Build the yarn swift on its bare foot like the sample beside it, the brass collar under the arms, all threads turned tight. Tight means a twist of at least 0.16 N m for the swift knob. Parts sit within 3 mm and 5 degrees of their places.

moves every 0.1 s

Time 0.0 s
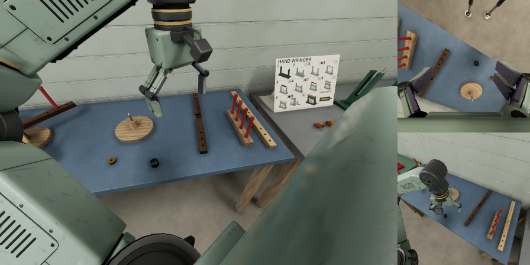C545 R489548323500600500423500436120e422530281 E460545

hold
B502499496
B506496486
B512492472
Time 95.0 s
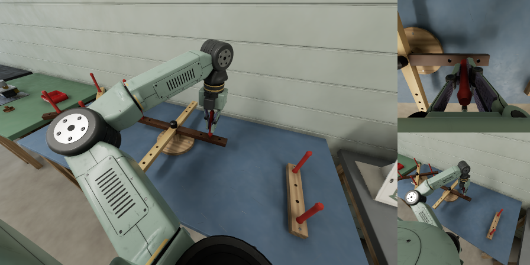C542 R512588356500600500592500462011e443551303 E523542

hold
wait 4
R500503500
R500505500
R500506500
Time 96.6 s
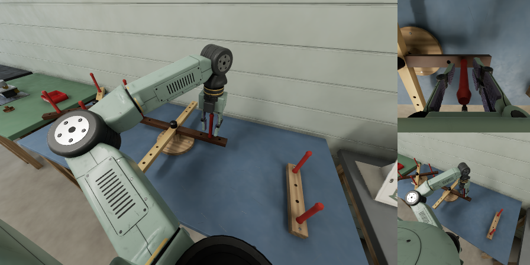C542 R512591356500600500592500462038e443553303 E523542

hold
hold
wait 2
R500490500
R500477500
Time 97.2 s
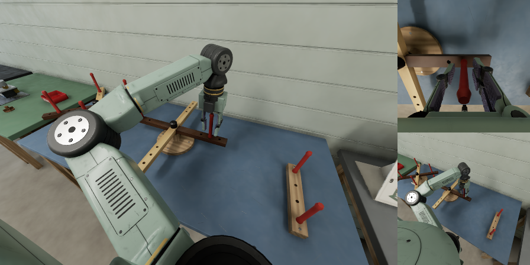C542 R512589356500600500592500462038e443552303 E523542

R500461500
R501451499
R506446497500498500500
R513448495500496500500
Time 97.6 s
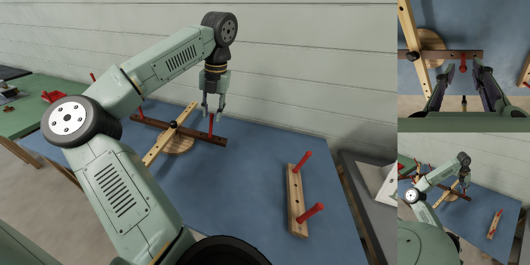C542 R513571356500600500593500463038e448543302 E523542

R527455490500493500500
R539465485500490500500
R547477482500489500500
R552485480500488500500
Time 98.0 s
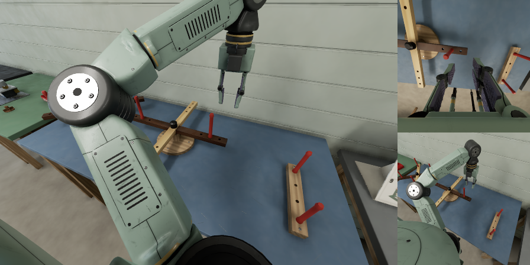C542 R527555350500600500597500475038e459531304 E523542

R552492480500488500500e531489514
R553497480500489500500e532496518
R554501480499489499500e534502521
R553504479500489499500e535502519
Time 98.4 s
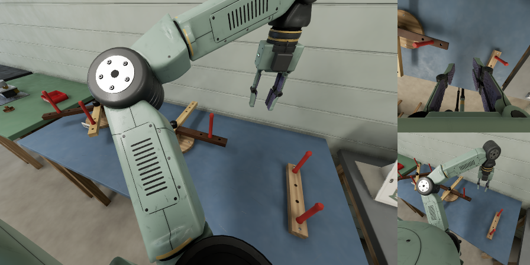C542 R549554342500600500600500491038e472528310 E523542

R553507479500488499500e537505520
R552511480500489500500e538506519
R552516480500489500500e540511520
R550520481500489500500e539512517
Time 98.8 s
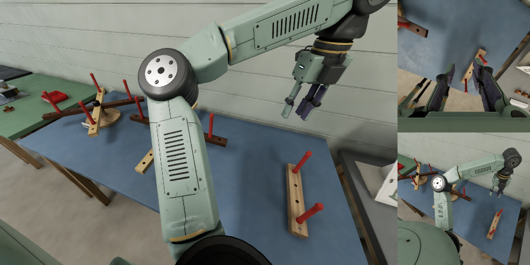C542 R571558333499600500600501507038e489530318 E523542

R547526482500489499500e535510512
R542532484500490499500
R533542487500491499500
R522550492500493499500e512528517
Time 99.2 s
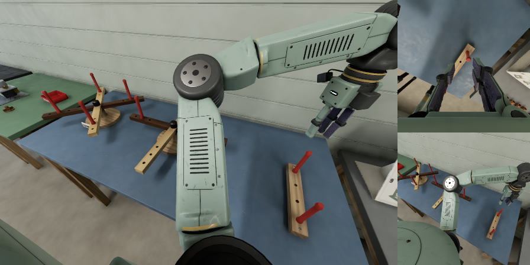C542 R588571326499600500598501521038e502534322 E523542

R510555497e503538520
R503557500
R500557500
R499553500
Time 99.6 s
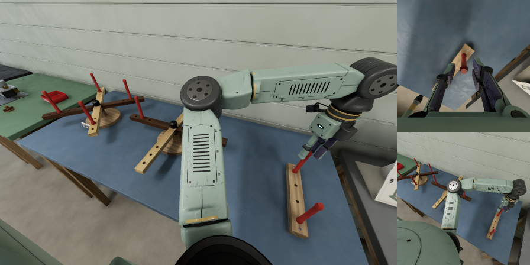C542 R591594325500600500597500524038e502547329 E523542

R499542500
R499528500500500500469
R500514500
R500505500
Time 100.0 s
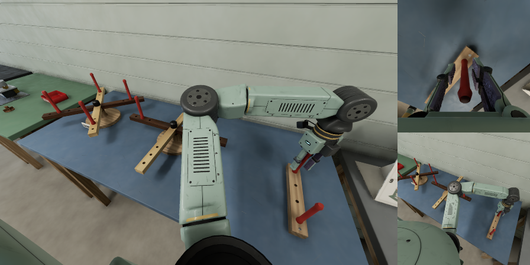C542 R591607325499600500597501525034e501553330 E523542

hold
hold
hold
hold
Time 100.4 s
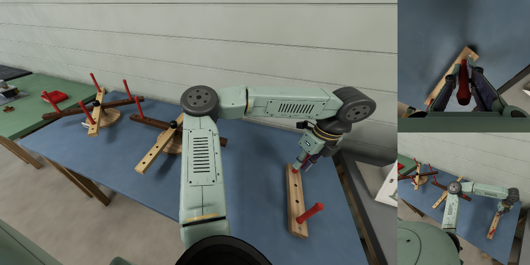C542 R591608325500600500597500524012e501553330 E523542

hold
R500500500500500500496
hold
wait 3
R500489500
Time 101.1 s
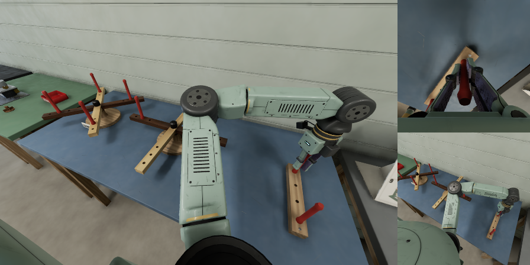C542 R591608325500600500597500524011e501553330 E523542

R500477500
R500460500
R500450500
R500443500e506477491
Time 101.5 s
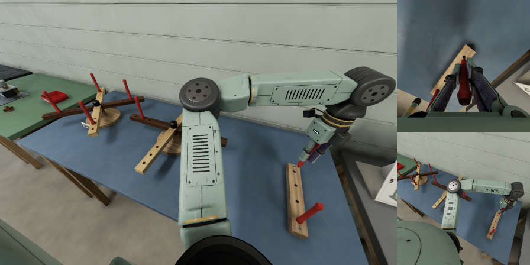C542 R591593325500600500597500524011e502546328 E523542

R499443500e506479491
R494445501500498500500
R486449502500496500500
R471460505500493500500
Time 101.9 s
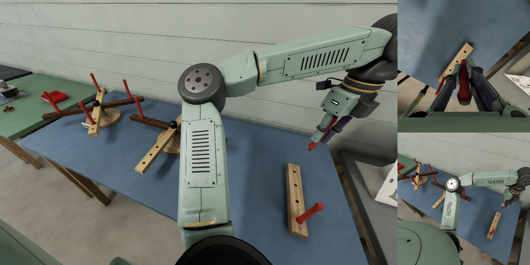C542 R589573326500600500597500526011e502537324 E523542

R456471509500491500500
R447482513499489501500
R446490517499489501500e456502491
R445495520500489501500e455507491
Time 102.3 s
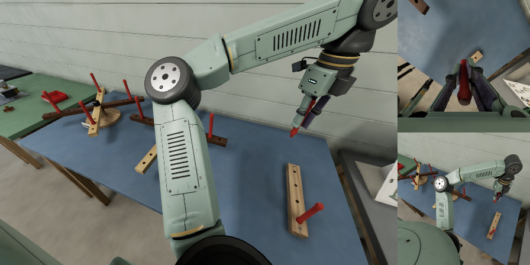C542 R572562330500600500592500539011e485534320 E523542

R445499523500489501500
R446501526500489501500
R448503528500489500500
R450505530500490500500
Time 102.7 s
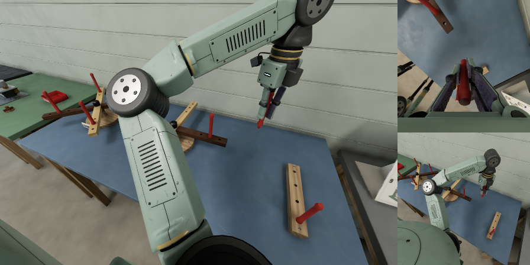C542 R547561341501600500584499554011e468538315 E523542

R451506532500490501500
R453507534500489501500e478511492
R455508536500489501500e481504489
R456509538500489501500e485496486
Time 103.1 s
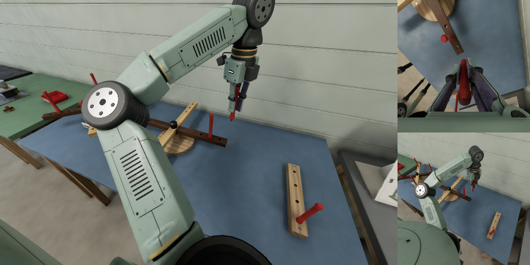C542 R527564355500600499575500566011e458541311 E523542

R457508540501489501500
R461509541501490500500
R463510543501490500500
R464512546501490500500
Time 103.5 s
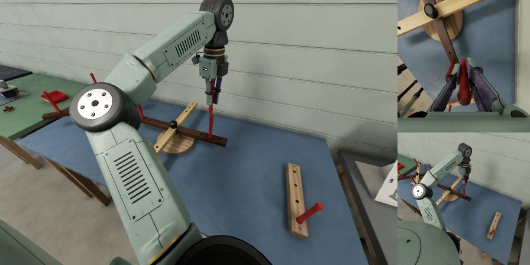C542 R512567370500600499565500576011e456542309 E523542

R468512546501490501500
R469513548501489501500
R473513549501490501500
R475514551501490500500
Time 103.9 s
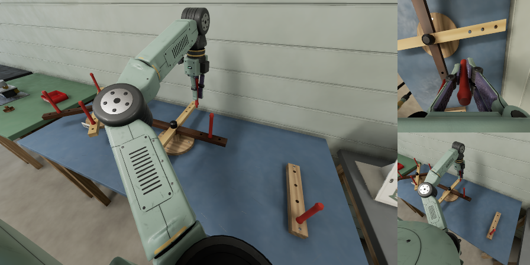C542 R496573392500600499552501586011e463545315 E523542

R479516550501490500500
R484518544502490501500
R489518536502492501500
R495518521502495501500
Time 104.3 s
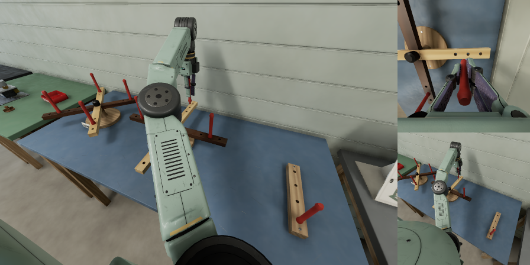C542 R489580409501600499540501592011e480549325 E523542

R500518508501498501500
R501512502
hold
hold
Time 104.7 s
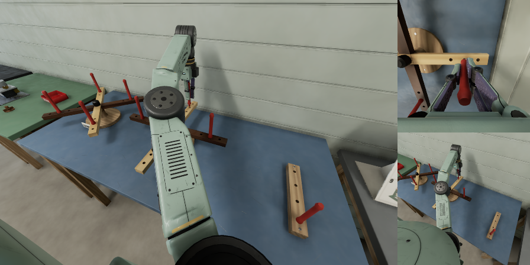C542 R488585411500600500538500593011e479551326 E523542

R502500500
hold
hold
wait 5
R500502500
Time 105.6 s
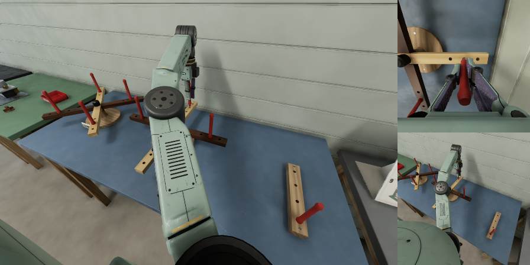C542 R489585411500600500538500593011e480551326 E523542

R499504501
R499505501
R500505500
R500504500
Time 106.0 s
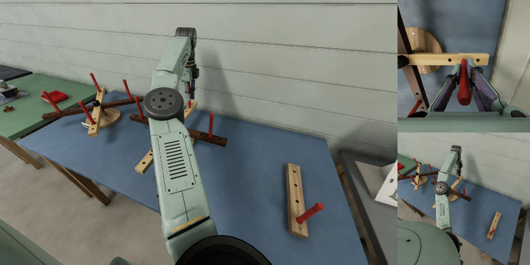C542 R489587412500600500538500592011e479552326 E523542

R500503500
R500502500
hold
hold
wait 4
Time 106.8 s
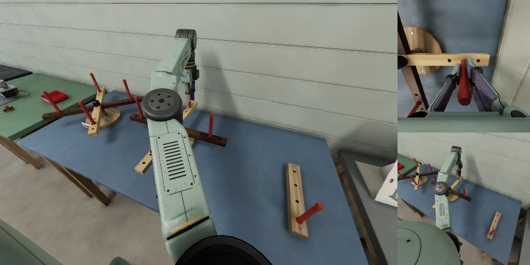C542 R489588412500600500538500593011e478552326 E523542

R500502500
R500505500
R500507500
R500506499
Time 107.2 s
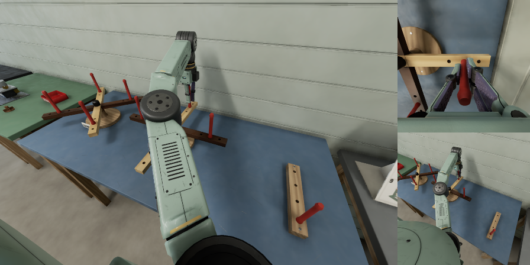C542 R489590412500600500538500593011e477553326 E523542

R501504499
R501502500500500500527
hold
hold
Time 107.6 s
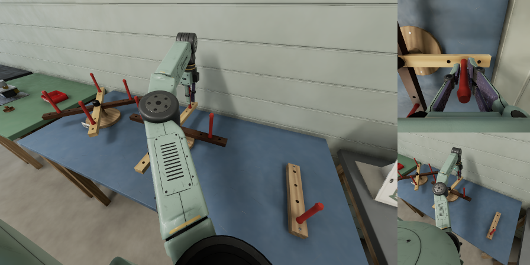C542 R489591411500600500538500593020e476554325 E523542

hold
hold
hold
hold
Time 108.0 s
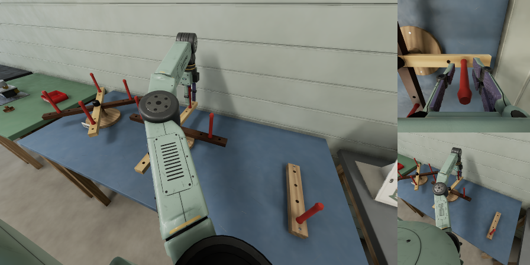C542 R489591411500600500538500593038e476554325 E523542

hold
hold
hold
hold
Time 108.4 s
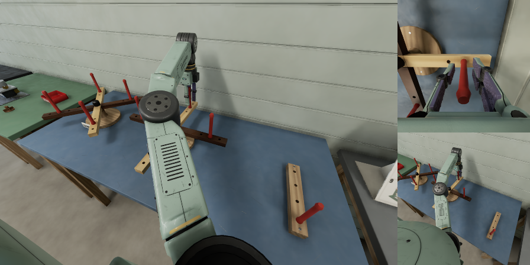C542 R489591412500600500538500593038e476554325 E523542

hold
hold
hold
hold
hold
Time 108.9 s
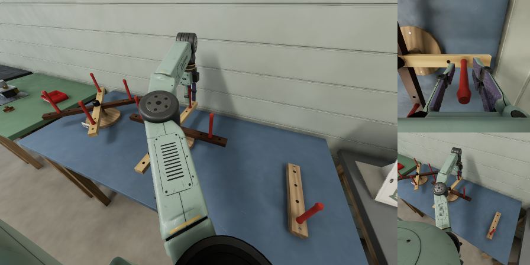C542 R489591412500600500538500593038e476554325 E523542

R500490500
R500480500
R501469500
R500465500
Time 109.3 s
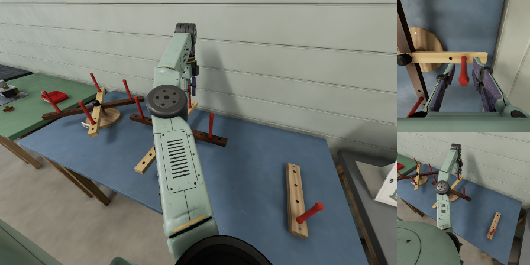C542 R489584412500600500538500593038e481550326 E523542

R501463498500501500500
R504465494500502500500
R507469491500503501500
R508481488500504501500
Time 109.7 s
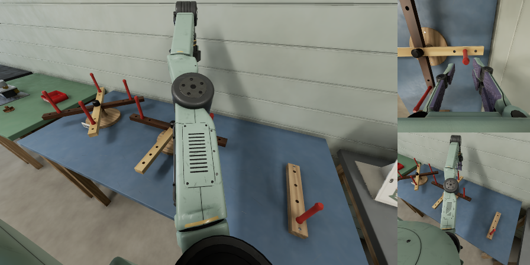C542 R491568409500600500541500591038e496543327 E523542

R509491486500504500500
R508495484500503500500
R511494484500503500500
R512494483499504500500
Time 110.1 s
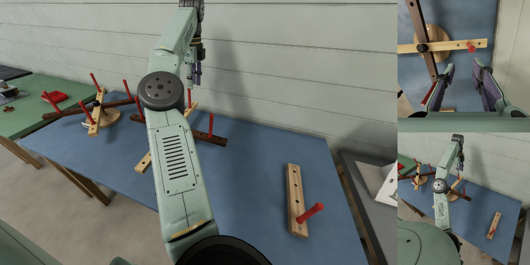C542 R495565403499600501545500589038e480541322 E523542

R517494474499506499500
R524494463499508499500
R529495454500509500500
R531497453500510500500
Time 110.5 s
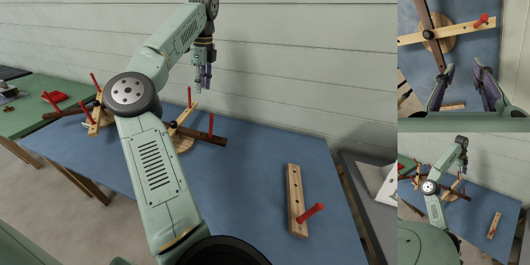C542 R505563387499600501555500583038e468539315 E523542

R531499454499509499500
R531499454499509499500
R531500453499509499500
R532501453499509499500
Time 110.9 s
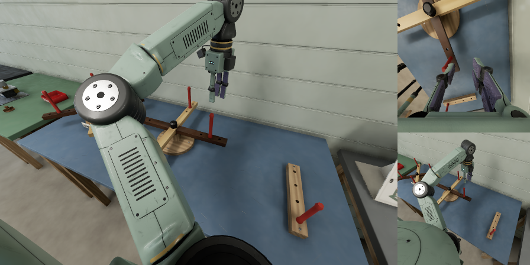C542 R518563368499600501566499575038e460538309 E523542

R531502454498509499500
R532503454498509500500
R531504454499509500500
R531504454499509499500e501502502
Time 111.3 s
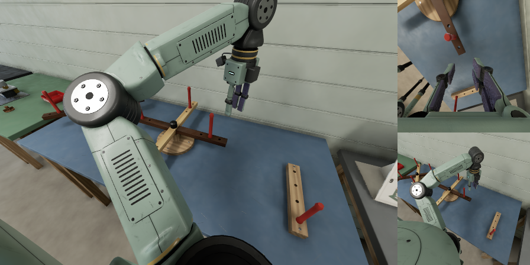C542 R530564349499600501575500566038e458536307 E523542

R532505453499509499500e503503504
R532506455499509499500
R532507454499509499500
R532507453499509500500
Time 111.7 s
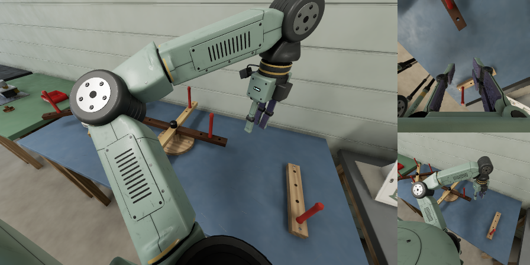C542 R543567330500600501583500556038e460535308 E523542

R532508454499509500500
R531509455499509499500e518495509
R531511455499509499500e523507519
R531512455499509499500e528509522
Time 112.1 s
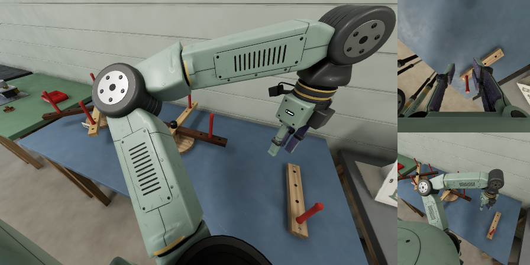C542 R556571311499600501589500545038e467534312 E523542

R532515455499510499500e531503518
R530516456499509499500e536507520
R529521457499509500500e540509520
R528527460499509500500e542512520
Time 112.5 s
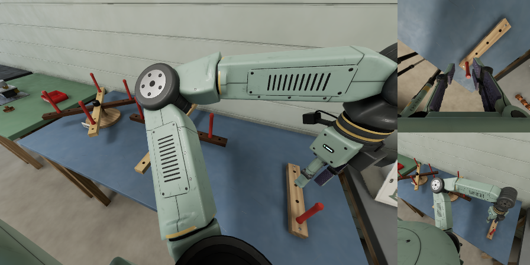C542 R567579293499600500595501533038e482536320 E523542

R523534468500508499500e537520520
R516541475500507499500e529523518
R509548486499505499500e516523513
R504549495
